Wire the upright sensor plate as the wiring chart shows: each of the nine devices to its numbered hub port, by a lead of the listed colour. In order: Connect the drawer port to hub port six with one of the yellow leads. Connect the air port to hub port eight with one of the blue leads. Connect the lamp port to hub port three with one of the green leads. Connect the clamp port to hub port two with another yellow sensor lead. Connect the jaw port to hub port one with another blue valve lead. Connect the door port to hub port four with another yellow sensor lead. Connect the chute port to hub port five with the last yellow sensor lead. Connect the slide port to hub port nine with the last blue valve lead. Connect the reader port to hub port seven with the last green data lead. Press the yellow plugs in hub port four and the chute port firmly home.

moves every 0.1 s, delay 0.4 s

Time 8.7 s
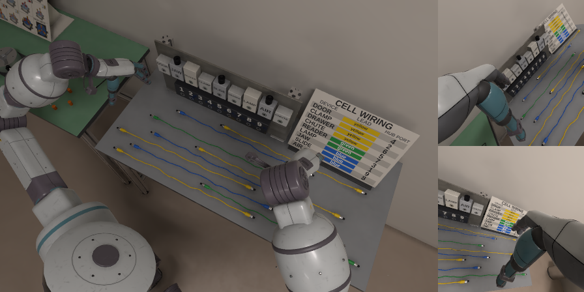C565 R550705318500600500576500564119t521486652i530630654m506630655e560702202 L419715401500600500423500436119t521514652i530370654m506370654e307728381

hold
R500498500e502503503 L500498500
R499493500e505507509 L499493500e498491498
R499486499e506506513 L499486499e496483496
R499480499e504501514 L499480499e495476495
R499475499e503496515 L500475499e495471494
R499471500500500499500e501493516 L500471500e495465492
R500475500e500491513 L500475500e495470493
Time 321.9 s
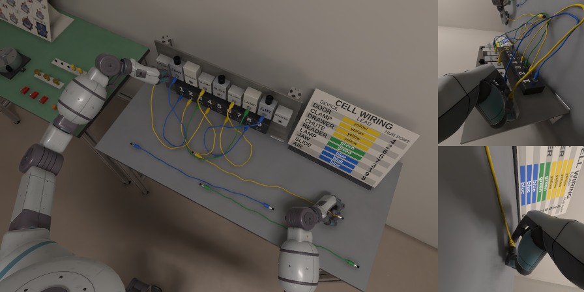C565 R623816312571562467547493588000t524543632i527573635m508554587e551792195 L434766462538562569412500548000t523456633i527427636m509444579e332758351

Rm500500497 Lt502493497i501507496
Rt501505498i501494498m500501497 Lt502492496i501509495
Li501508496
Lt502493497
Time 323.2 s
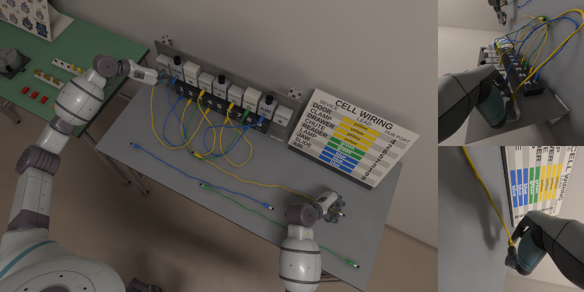C565 R622807313571562466547493588001t524543632i527573635m508555579e554789196 L431763457538562569412500548002t523458633i527426636m509444578e326757349

R516500491 L488500449499490499500m499500507
R518500489 L498503448500489499500m499500507
R520500488 L510505449500488499500
R520501489 L521508452500487500500
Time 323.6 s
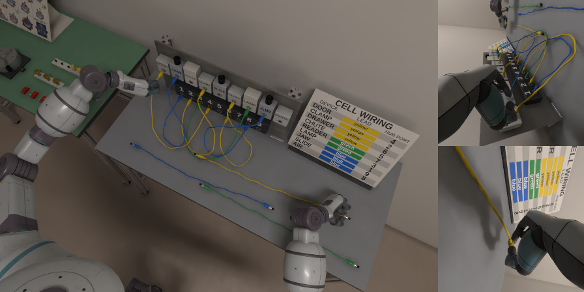C565 R628807309571562467547493588001t524543632i527573635m508555579e555787193 L424760438532561572409500541006t524461633i526423636m509445585e306755338

R520502489 L530510457500486500500m500500501
R520502489 L536512461500486499500
R520501489 L539511465500485499500
R520500489e507490491 L540511466500485499500
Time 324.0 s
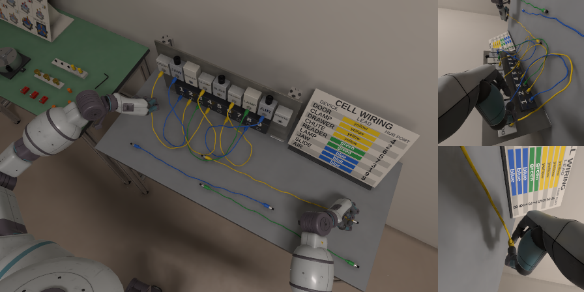C565 R636807305571562467547493588001t524543632i527573635m508555579e557785190 L426761417519561577403501524007t524461634i526423636m508445592e296753331

R520500488 L541510467500484499500m500500501
R520500488t500506498i501494497m500501500 L542512467500483500500
R519501489t500505498 L542511467501483500500
R520501489 L542511466501483500500
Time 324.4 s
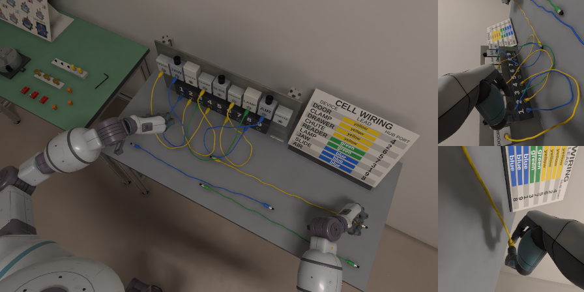C565 R643808301571562466547493588001t524543632i527573635m508555579e558783187 L439766403506561579400502505007t524461634i526423636m508446592e306766332

R520500489 L542511466501483500500
R520500488 L543512466500484501500
R519500489 L543512466500484501500
R519501489 L543511466501483501500
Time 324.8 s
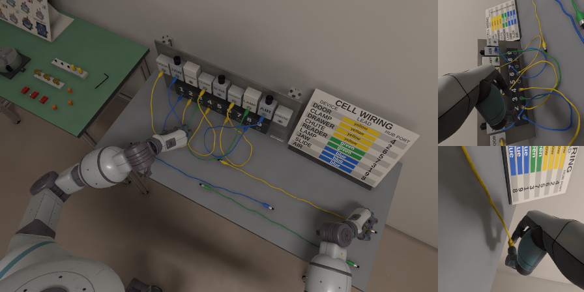C565 R652808295571561466547493588001t524543633i527573635m508556579e561779184 L457771388486561578402504479006t524461634i526423636m508446593e340788333

R520500488 L542512465501483501500
R520500488 L542512465500484500500e568508484
R519500489 L543512466500485500500e565503483
R518501490 L543513468500485501500e563500481
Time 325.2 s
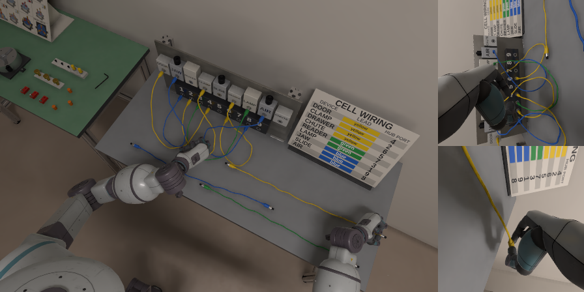C565 R659808291571562466547493588001t524543633i527573635m508556579e562777182 L471775376470561573409505459006t524461634i526423636m508446593e363796330

R517500490 L543516470500485501500e561499478
R516501490 L544518475501485500500e557497476
R515500491 L545521480501486500500e553495476
R514500492 L545525487500487500500e549491478
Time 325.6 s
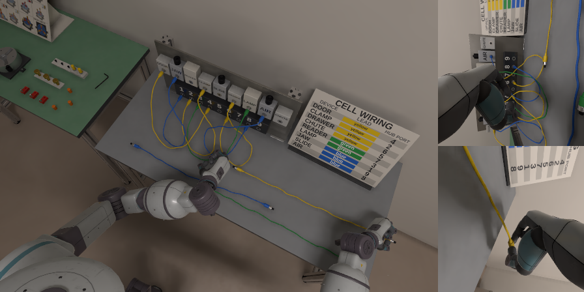C565 R668808286571561466547493588001t524543633i527573635m508556579e564774181 L488779361455561565421506439006t524461634i526423636m508446593e391801323

R512500493 L544530493500487499500e545490479
R511500494 L541530500500488499500e541486485
R510500494 L538530505500490499500e536481493
R509500495 L532527508500493499500e528478502
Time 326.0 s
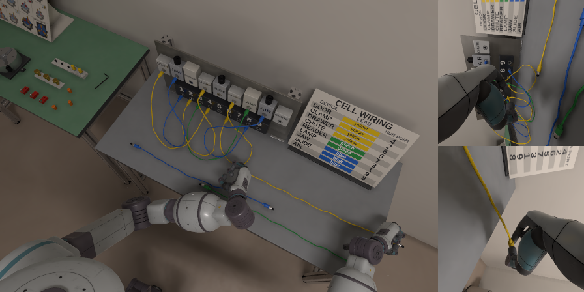C565 R675808282571561466547493588001t524543633i527573635m508556579e565772180 L506787351441561554436506423006t524461634i526423636m508446593e415799313

R508500495 L526524508500496499500e520478508
R506501496 L519519507e513480511
R505499497 L514514505e508484511
R504499498 L509509504e504489509
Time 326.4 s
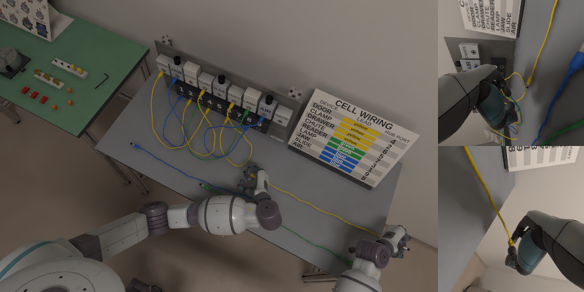C565 R680808280571562467547493588001t524543633i527573635m508556579e566770180 L524801351432560542452507412006t524461634i526423636m508446593e437790307

hold
hold
hold
L504500506e503492506
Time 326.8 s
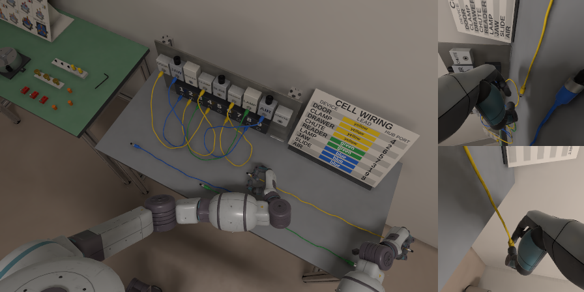C565 R682809278571562467547493588001t524543633i527573635m508556579e566770180 L530808353432560541453507412006t524461634i526423636m508446593e442783311

L509501512e507484510
L511500514e508483510
L509501510e506487506
L505500505e503493504
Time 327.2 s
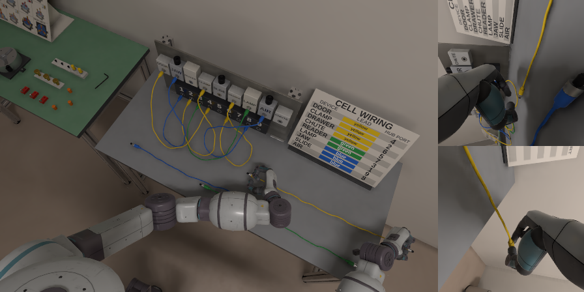C565 R682808278571562467547493588001t524543633i527573635m508556579e566770180 L531808353432561541453507412006t524461634i526423636m508446593e442783311

Le500497502
hold
L500500500500500499500
L500500500
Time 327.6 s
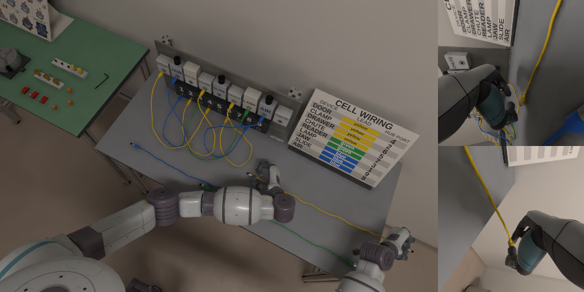C565 R682809278571562467547493588001t524543633i527573635m508556579e566770180 L535808358432561541453507412006t524461634i526423636m508446593e445777315

L500501500
L498509501e497499504
L495517502e495498507
L494518504e494498508
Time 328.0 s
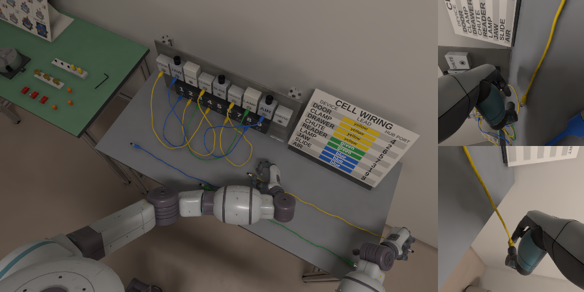C565 R682809278571562467547493588001t524543633i527573635m508556579e566770180 L535808358433562541453507412006t524461634i526423636m508446593e445776315

L495514503e495499506
L497512502e497498505
L500510500e499497503
L501508500e500496503
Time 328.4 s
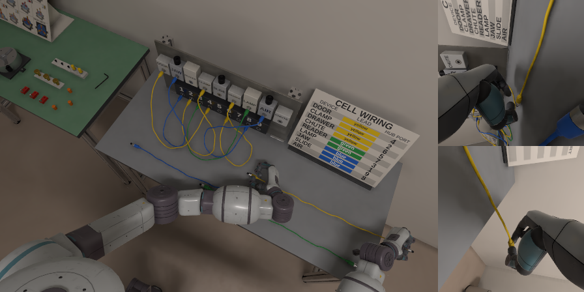C565 R682808278571562467547493588001t524543633i527573635m508556579e566770180 L533813359433561541453507412006t524461634i526423636m508446593e443775317

L500508500e500497502
Lt501500500e499498502
hold
hold
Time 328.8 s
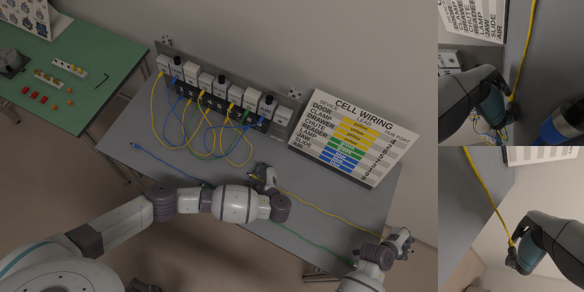C565 R682809278571562467547493588001t524543633i527573635m508556579e566770180 L533818359433561541453507412006t523461633i526423636m508446593e443774319

hold
Lt502499500i500502500
Lt502496500i501505500
hold
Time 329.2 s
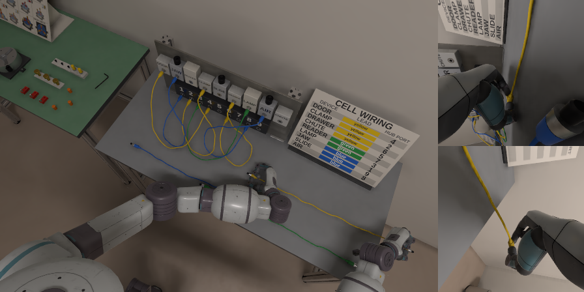C565 R682808278571562467547493588001t524543633i527573635m508556579e566770180 L533818359433562541453507412006t523461633i526422635m508446593e443773319

Lt501496500
Li501505500
Lt501502501i501506500
Lt501502500i500501499
Lt501496498i501505497m500500498
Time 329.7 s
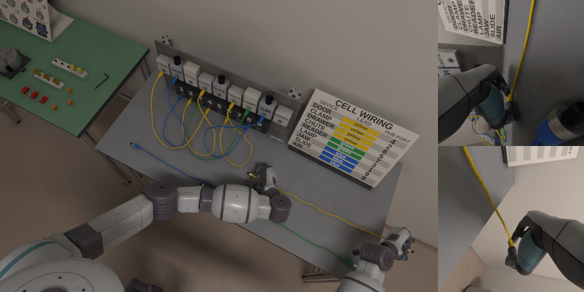C565 R682808278571562467547493588001t524543633i527573635m508556579e566770180 L533818360433562541453508412003t523458633i526424636m508446593e443773319

Lt502490496i502510495m500501496
Lt502488494i502513493
L500504499t502489495m500500496
L501499498i503513494m501500496e501494504
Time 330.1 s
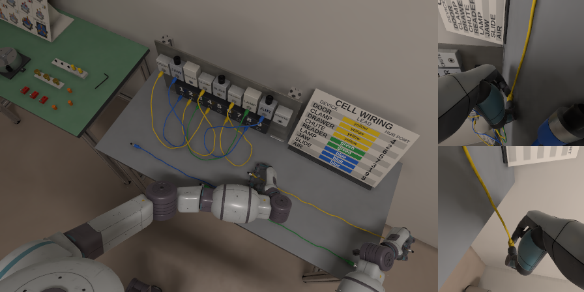C565 R682808278571562467547493588001t524543633i527573635m508556579e566770180 L533818360433562541453508412002t524458633i526425636m508446593e443773319

L503492498m501500496e503486508
L505485498500500500500m500500496e505481511
L506481497m500500496e507478510
L506481496t501490495i500511494m500500496e508477509
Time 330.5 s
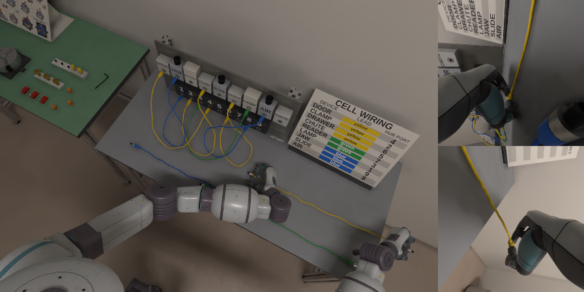C565 R682808278571562467547493588001t524543633i527573635m508556579e566770180 L533818360433562541453508412000t524456632i527425635m508446588e443773320

L506481497t501491496i500510495m500500496e508478508
L504489498t501492496i501509496m500499497e505486505
L502496499t501493497i502508497m500499498
Lt501496498i501505498m500498498
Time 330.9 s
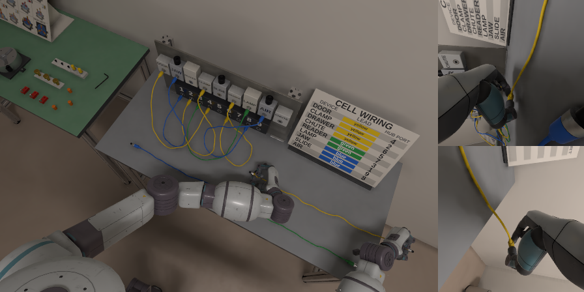C565 R682808278571562467547493588001t524543633i527573635m508556579e566770180 L535812358433562541453508412000t524456632i528426635m509446583e446764324

hold
hold
Lt501494498i501506498e497512493
Le496523486
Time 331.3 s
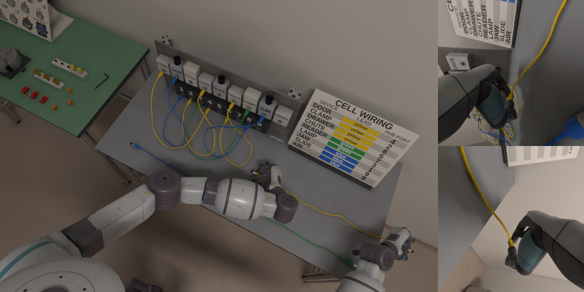C565 R682809278571562467547493588001t524543633i527573635m508556579e566770180 L536808358433562541453508412000t524456633i527426635m509445579e447760326

Lt500493497i501507497e496528482
Lt500492496i501508496m500500501e496528480
Lt501490495i501509495e498527479
L500501499t502489495i502511495e499525477
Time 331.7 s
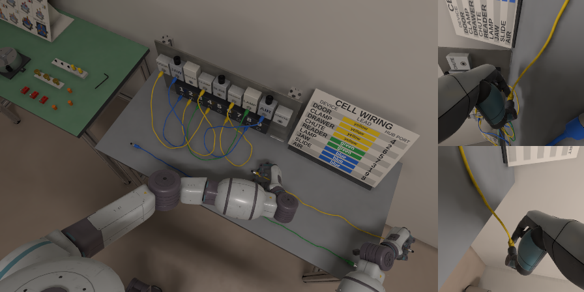C565 R682808278571562467547493588001t524543633i527573635m508556579e566769180 L536808358433562541453507412001t524457633i527427635m509444578e447765323

Lt502488494i502512494e499523475
Lt502486493i503513493e500522473
Le501521472
Le502518474
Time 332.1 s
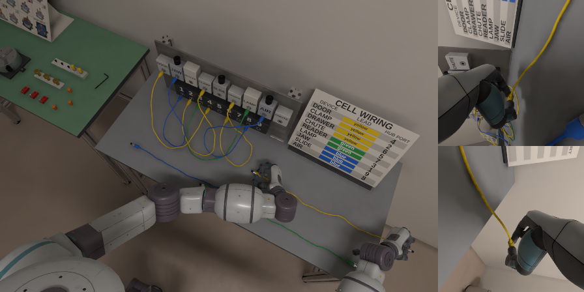C565 R682809278571562467547493588001t524543633i527573635m508556579e566770180 L536808358433563540454507412001t524457633i527427636m509444579e446773317

hold
hold
Lt502487494
Lt501492496i500509495m500500499
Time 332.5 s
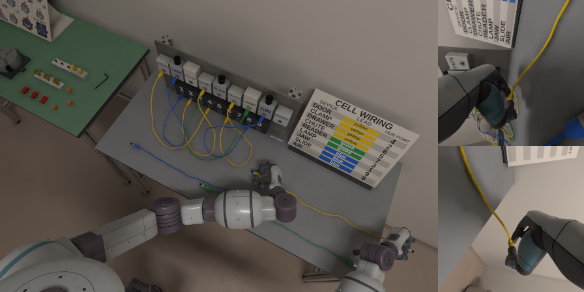C565 R682809278571562467547493588001t524543633i527573635m508556579e566770180 L536808358433563540454507412001t524456633i528427636m509444579e447782306

Lt501494497i500506497
R497497501 L498497499
R490489503 L494490496e494499509
R481479507500498500500 L490482493500501500500e489496519
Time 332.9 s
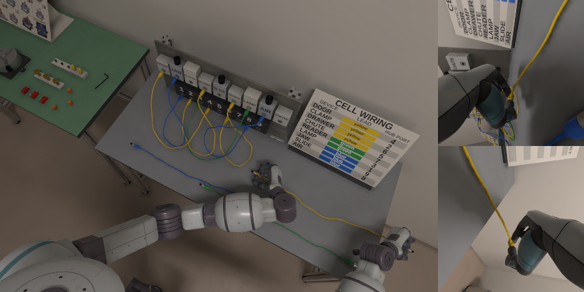C565 R682808278571562467547493588001t524543633i527573635m508556579e566770180 L536808358433562541453507412001t524456633i528427636m509444579e447785302

R473471510500495500500 L487475491500504500500e484492529
R469467511500492500500t501505499 L483471490499507501500t501492496i501508496m500500501e479493533
R466466513499490500500t501507498i502492496 L478468490499510501500t501490495i501509495e474500527
R463468516499488500500t501508497i502491495 L474468491499512502500t502489495i502511495e470508520
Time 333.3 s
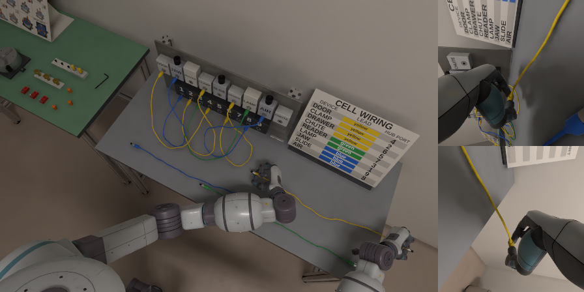C565 R681807279571562467547493588001t524543633i527573635m508556579e566769179 L535806357433562541453508412001t524457633i527427636m509444578e446785304

R461470519499487501500t501510496i502489494 L471469494499513502500t502488494i502512494
R460474521499486501500t502511495i502488493 L468473498499514502500t502486493i502513493
R459477524500486501500t502512495i502487493 L467477503499515502500i502513493
R458482526500485501500 L466481507499515503500
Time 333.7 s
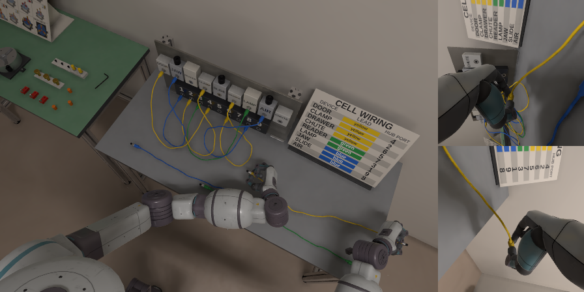C565 R666792285576561476536493593001t524543633i527572635m508556579e569761169 L527793353439561550442507419001t524457633i527427636m509444579e433784317

R458486528499485500500 L465485510499514503500e456502524
R459489529499484500500 L465488511499514502500e453501523
R459491531500484501500 L466491513499515502500e450500520
R458492531500484501500 L466492515499515502500e448499517
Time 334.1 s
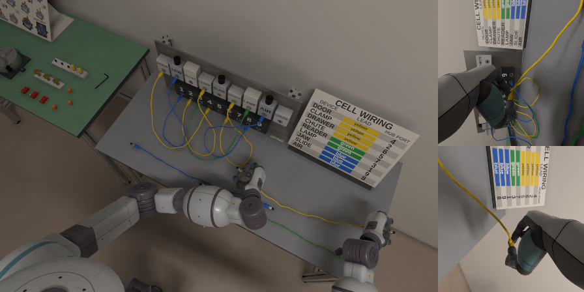C565 R649781294579561491516494598001t524543633i527572635m508556579e571754165 L514782353450561562425505434001t524457633i527427636m509444579e416787327

R457493532499484501500 L466493515499515502500e446498516
R458494531499483500500 L467494516499515501500e445496515
R459492532500483500500 L468495517499515501500e443493513
R459493531500483501500 L468496518499515501500e441490511
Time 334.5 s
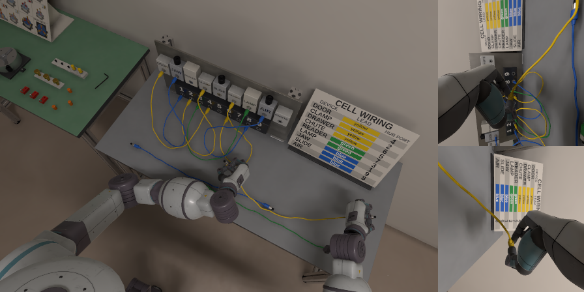C565 R632777307579560508494495600001t524543633i527572635m508556579e572751166 L501777358462560571412502452001t524457633i527427636m509444579e396787336

R458492531499483501500 L469498520499515502500
R458493531499483500500 L471500523499515502500
R459492532499484500500 L475503526499515501500
R459493532499484501500 L479508529499516501500
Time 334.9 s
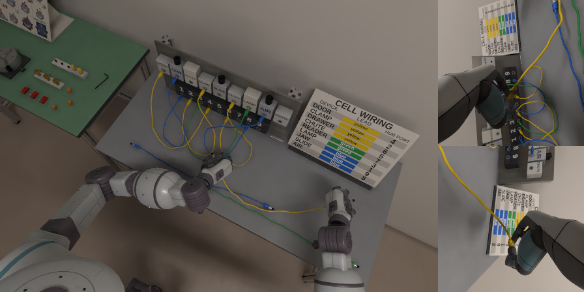C565 R616774319577560523474497596001t524543633i527572635m508556579e573751170 L490775364476559577405500469001t524457633i527427636m509444579e378786340

R459492531500484501500 L486513533499516501500
R459493531500484500500 L493516535498516501500
R459493531499484500500 L499517536498516501500
R459493531499485501500 L503517536499516501500
